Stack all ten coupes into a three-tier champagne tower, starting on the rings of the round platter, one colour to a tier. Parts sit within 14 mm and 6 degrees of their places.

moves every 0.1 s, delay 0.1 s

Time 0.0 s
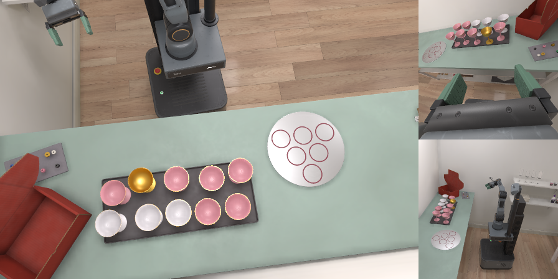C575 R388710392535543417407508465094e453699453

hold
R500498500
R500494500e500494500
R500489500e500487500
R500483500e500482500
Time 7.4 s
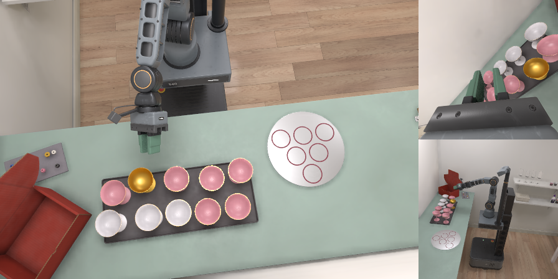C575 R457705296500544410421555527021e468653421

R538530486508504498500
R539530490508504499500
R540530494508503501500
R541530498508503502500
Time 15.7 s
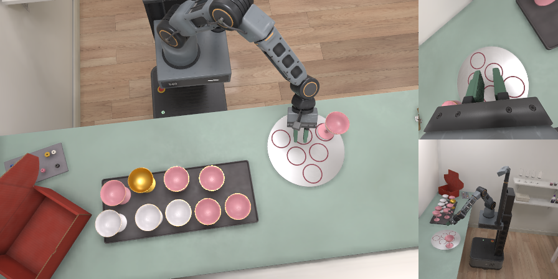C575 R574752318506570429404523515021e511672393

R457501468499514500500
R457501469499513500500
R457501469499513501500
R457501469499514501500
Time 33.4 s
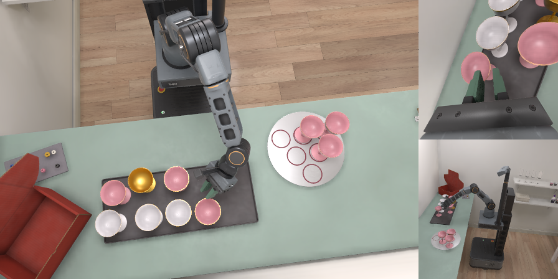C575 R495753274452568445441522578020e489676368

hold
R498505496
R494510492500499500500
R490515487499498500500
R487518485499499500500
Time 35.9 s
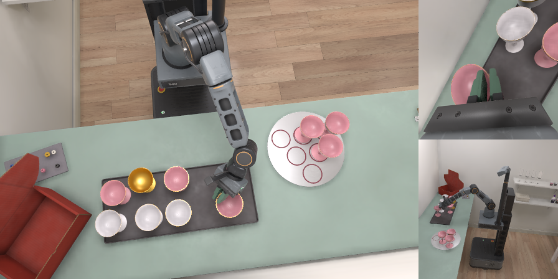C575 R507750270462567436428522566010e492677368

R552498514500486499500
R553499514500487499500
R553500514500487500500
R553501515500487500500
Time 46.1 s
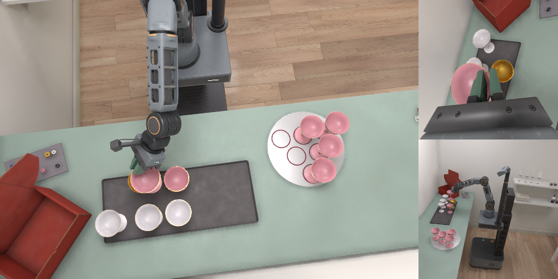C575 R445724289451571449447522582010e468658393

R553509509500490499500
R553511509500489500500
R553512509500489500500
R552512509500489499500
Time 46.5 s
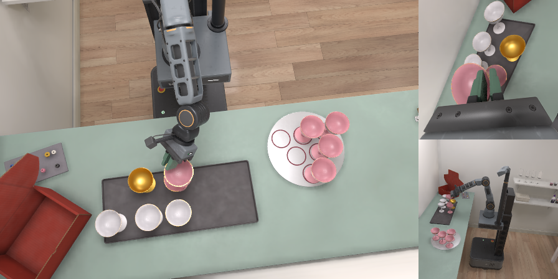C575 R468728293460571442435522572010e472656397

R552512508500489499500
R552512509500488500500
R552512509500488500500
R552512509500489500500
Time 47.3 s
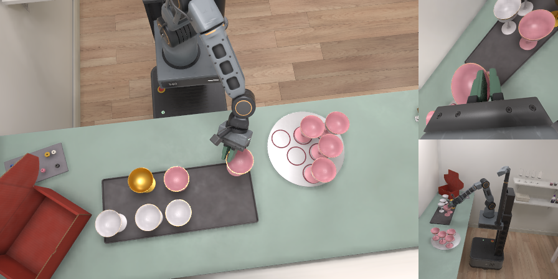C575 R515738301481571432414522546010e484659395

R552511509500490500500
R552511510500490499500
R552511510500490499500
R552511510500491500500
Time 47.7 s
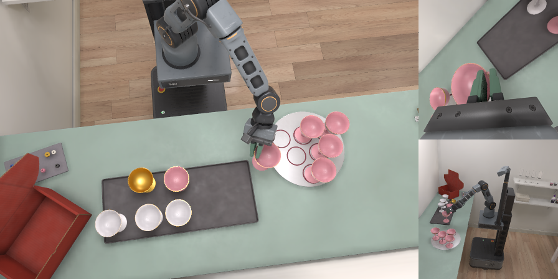C575 R538743305492571430408522532010e493662392

R551512509500491500500
R549513509500492499500
R546514509500493499500
R538517507500494500500
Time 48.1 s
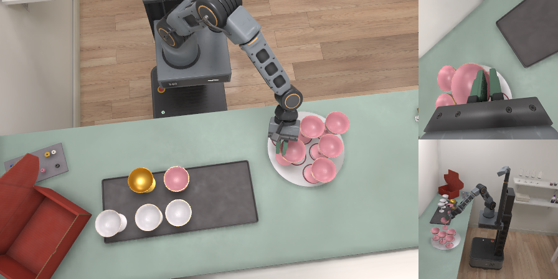C575 R561749309502571430405522520010e504669390

R527518505500496500500
R514514503
R505510501500499499500
R502505500
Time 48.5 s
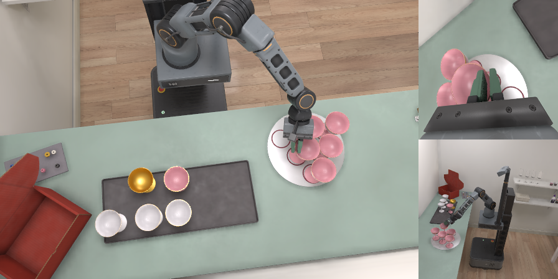C575 R573756312506571430403522514010e512675388

R500501500
hold
hold
R500504500
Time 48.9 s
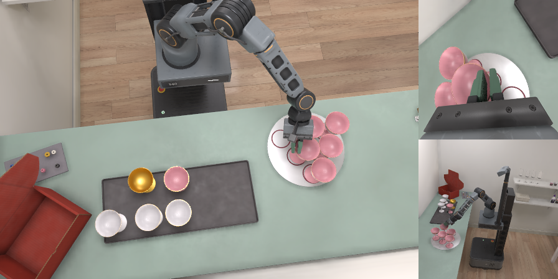C575 R574758312507571430404522514010e513676387

R500508501
R500511501
R499511501
R499509500
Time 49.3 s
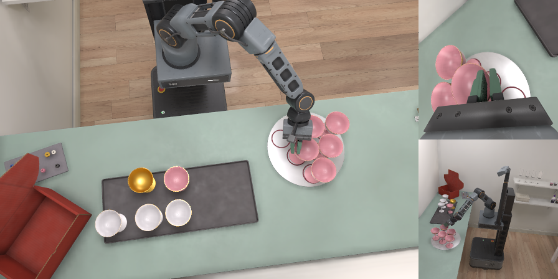C575 R574761312507571430404522514010e514677387

R500505500500500500510
R500502500
hold
hold
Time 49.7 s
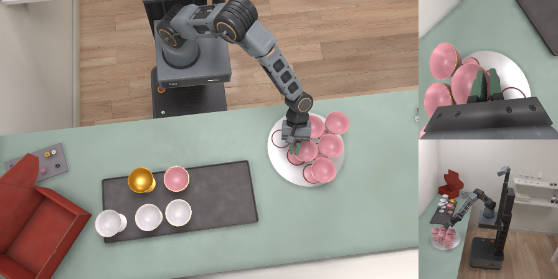C575 R574764312506571430403522514010e515678386

R500500500
hold
hold
hold
R498495503501499500500
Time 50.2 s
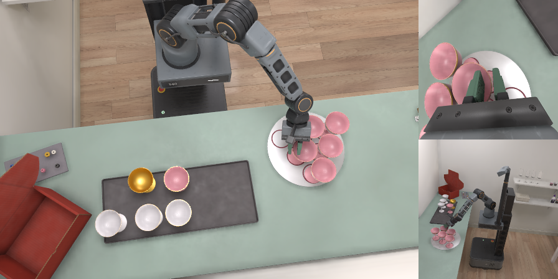C575 R574764312507571430404522514020e515678386

R497488506
R493481507
R487479507500501500500
R473481504500503500500
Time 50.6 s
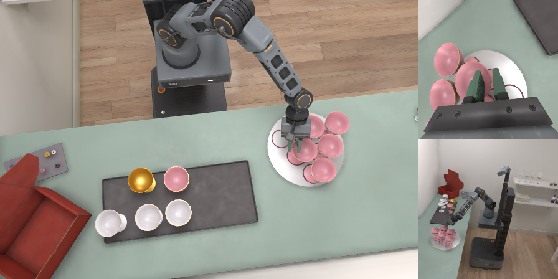C575 R572759314507572430403522513020e512674388

R460485500500506500500
R452490496501509500500
R449495494501511500500
R448498492501511500500
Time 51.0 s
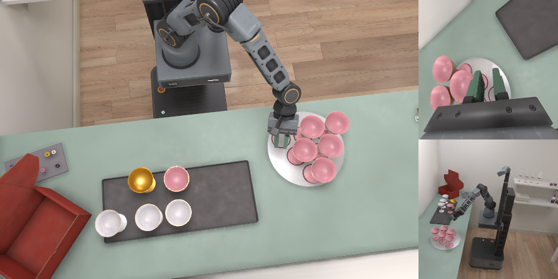C575 R556752315502572430405523521020e502666392

R447500491501512500500
R447500490501513500500
R448500491501513500500
R448501491501513500500
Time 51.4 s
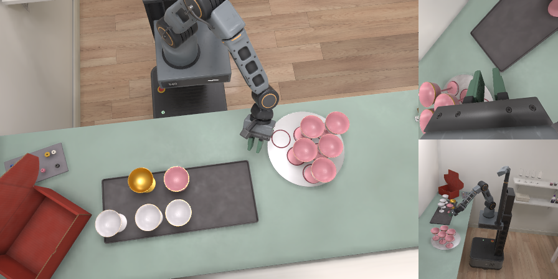C575 R533752311490573432410523538020e493662393

R448501491500513500500
R448500491500514500500
R447500492501514500500
R447500491501514500500
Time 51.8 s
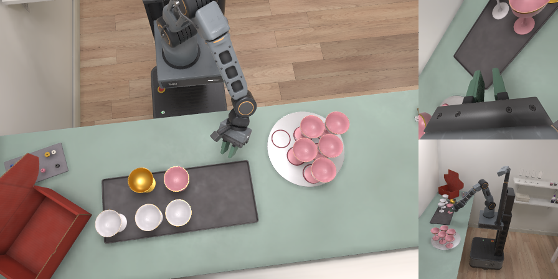C575 R510752307477573436420523556020e486660392

R448501491501514500500
R448501492500515500500
R450500493500514500500
R455500493501512500500
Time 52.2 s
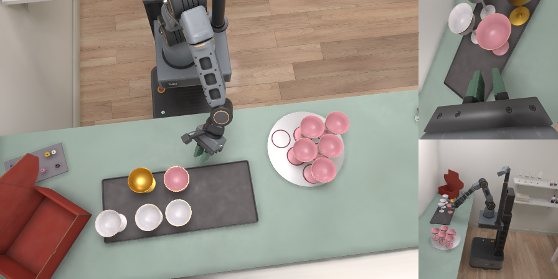C575 R486752304464574444434523572020e480659391

R463500494501511500500
R474500496500508500500
R485500498500504500500
R493500499
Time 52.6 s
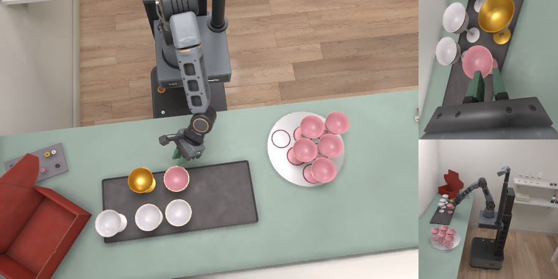C575 R470752301456575451447522582020e476660388

R498500499
hold
hold
R498504497
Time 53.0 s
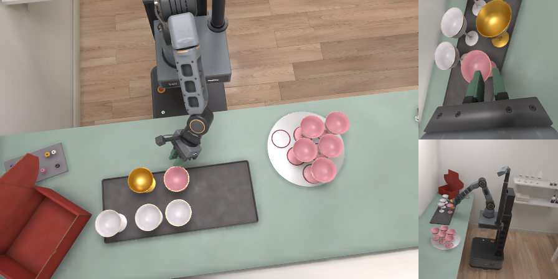C575 R468752301455575452448522582020e475660388

R495510493499499501500
R490517489
R488520487
R488519488500501500500
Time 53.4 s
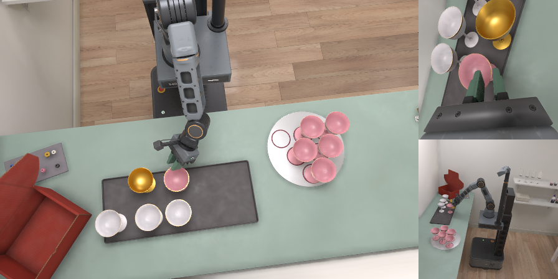C575 R465758298455574451447522582020e475662384

R491515491500502500480
R494510494
R496506496
hold
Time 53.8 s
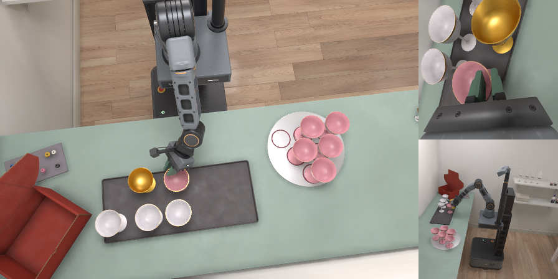C575 R461764294454574451448522583010e474666377

hold
hold
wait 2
R500496500
R501490500
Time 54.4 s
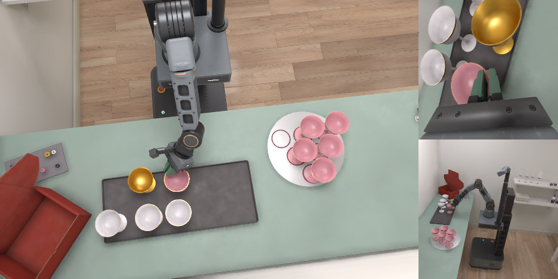C575 R461764294454574451448522583008e474666376

R505481502499499500500
R512475505499497500500
R525475509500494500500
R538480514500491500500
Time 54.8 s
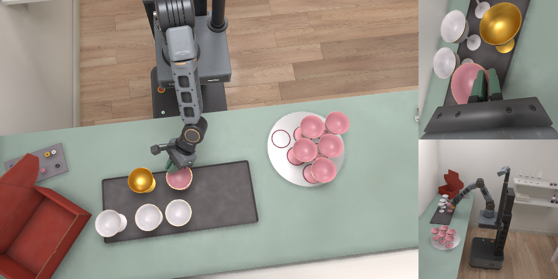C575 R465755295456574449445523581008e474663382

R546486517500489500500
R549491518500488500500
R551496518500487500500
R552499519500486499500
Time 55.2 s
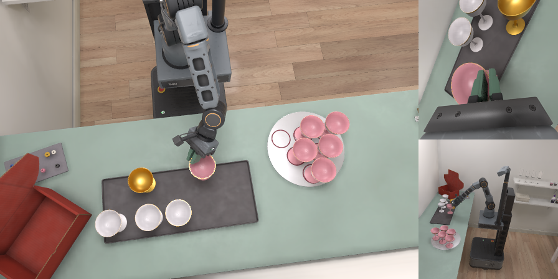C575 R485750303465574443432522570008e478659391

R552500519500486499500
R551501519500486500500
R552501519500486500500
R552501519500486499500
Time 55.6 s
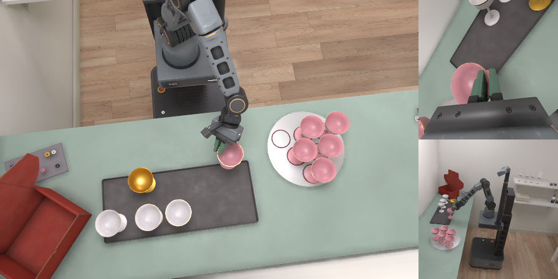C575 R508750311478574437419522554008e483658396

R552501519500486499500
R552501519500486500500
R552502520500486500500
R552502520500487499500
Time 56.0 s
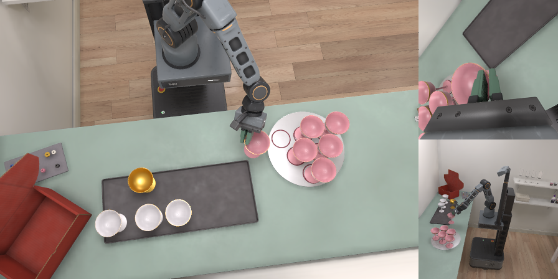C575 R531750319491574433409522536008e488659398

R551502519500487499500
R548505518500488500500
R540509515500490500500
R530513511500493499500
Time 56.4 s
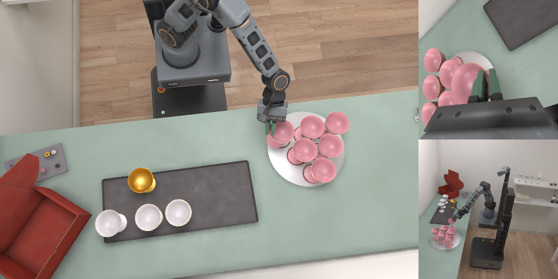C575 R553752328504574433404522519008e496661399

R517513506500496499500
R507510503501498500500
R502505501
hold
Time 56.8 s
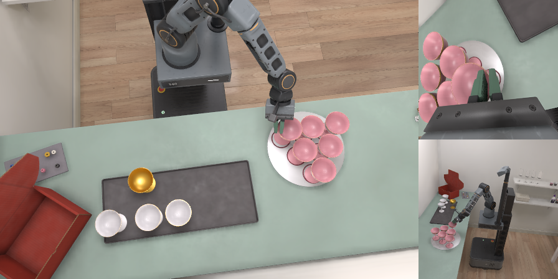C575 R559757330508575434403522514008e502664398

hold
hold
R499504500500500499500
R499508501
R499511501
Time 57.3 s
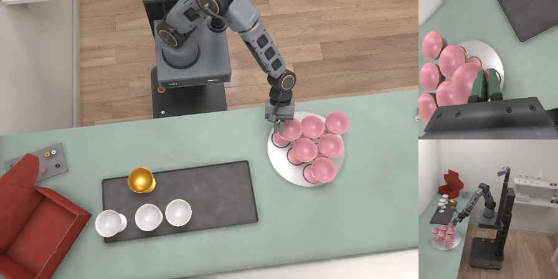C575 R559758330508575434404523514008e502664397

R499512500
R499510500
R499506500500500500512
R500502500
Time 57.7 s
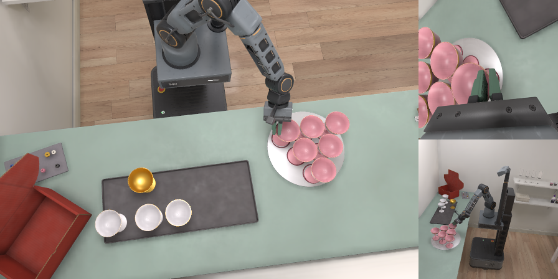C575 R559763330508575434404523514008e504666396

hold
hold
hold
hold
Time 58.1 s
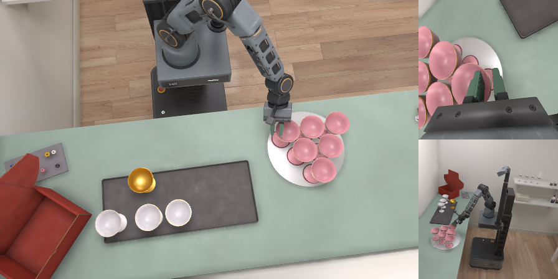C575 R559764330508575434404523514020e505666395

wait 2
R499494503500499500500
R497488506
R493481506500500500500
R488478502500502500500
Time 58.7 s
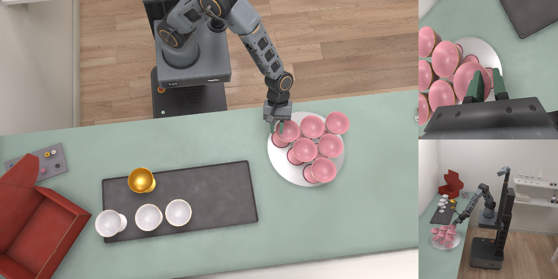C575 R558761331509575434404523513020e503665397

R477481493500505500500
R467485483500508500500
R460491475500511500500
R456495471499513501500
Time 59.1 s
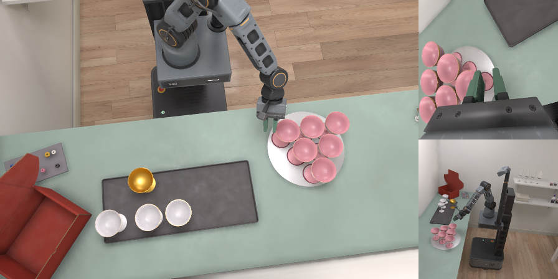C575 R549753329504575433405523520020e495660400

R455498469499513501500
R456500468499513500500
R456501468499513500500
R457501468499513501500
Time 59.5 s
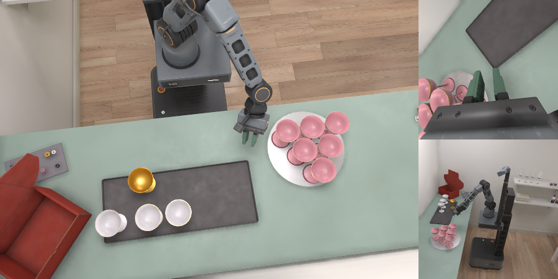C575 R529752315491574433410523538020e490660396

R457500468499513501500
R456500468499513501500
R456500468499512501500
R457501468499511501500
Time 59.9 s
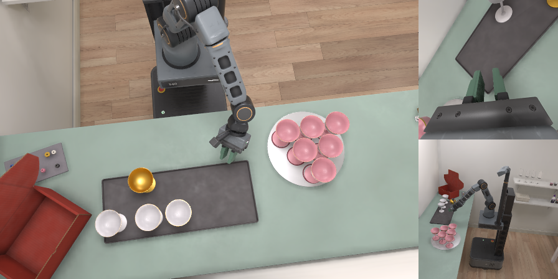C575 R509752301477573436419523555020e486662389

R457501468499511501500
R457501468499511501500
R457500468499511500500
R458500469499510501500
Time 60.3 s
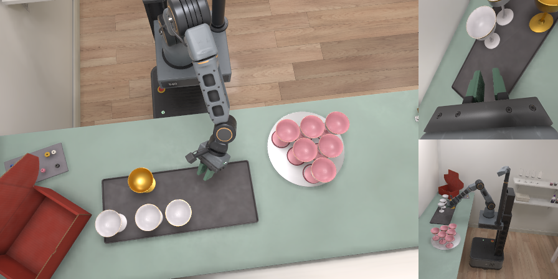C575 R490752287466572440430523567020e483665380

R463500473499509501500
R469501477499507501500
R478500484499505500500
R487500490500503500500
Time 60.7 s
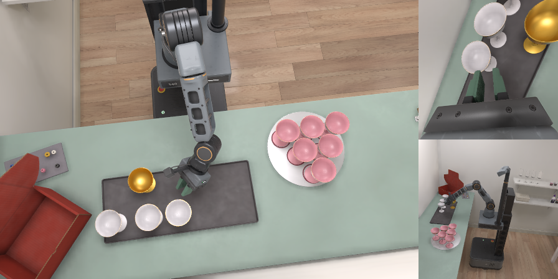C575 R473753275457571445439523576020e478670372

R495499496
R499500499
hold
hold
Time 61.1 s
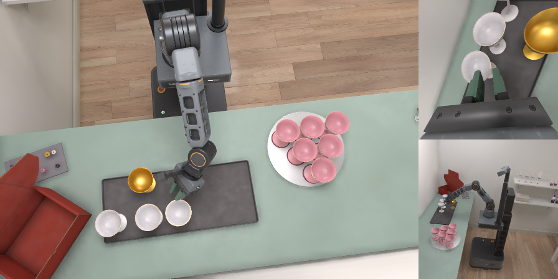C575 R470753273456572446441523578020e477672370

R497505496500499500500
R494510492
R490516488499499500500
R487520486
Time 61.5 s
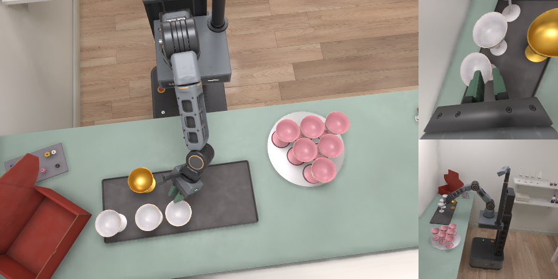C575 R468756270456571445441523577020e477673368

R488519486
R491515488500501500480
R494509493
R496505496
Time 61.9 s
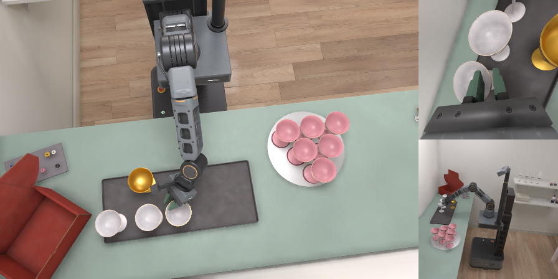C575 R463763264456571445441523577020e475679362

R498503498
hold
hold
hold
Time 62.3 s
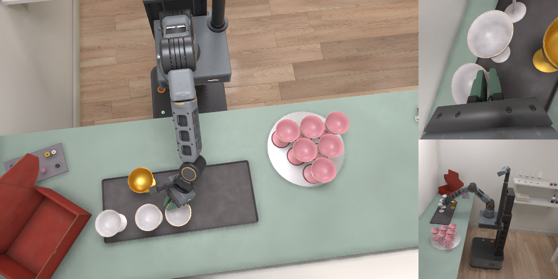C575 R462764264456571445441523577009e475681360

hold
R500495500
R501490500500500500500
R504481502500499500500
R511474505500497500500
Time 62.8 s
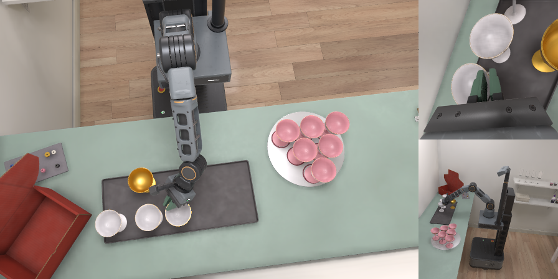C575 R463761264456571445441523577009e475680361

R523471510500495500500
R534472515500493500500
R540476518500491500500
R544481520500490500500
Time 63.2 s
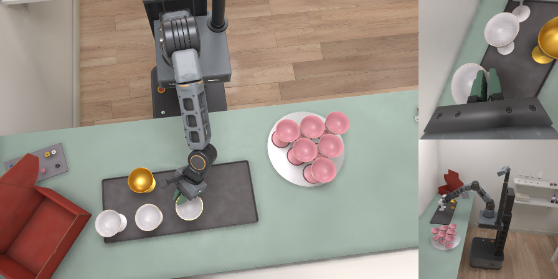C575 R474749269461571441434523572009e477672369

R546485521500489500500
R547488522500489500500
R547489522500488500500
R548490521500488500500
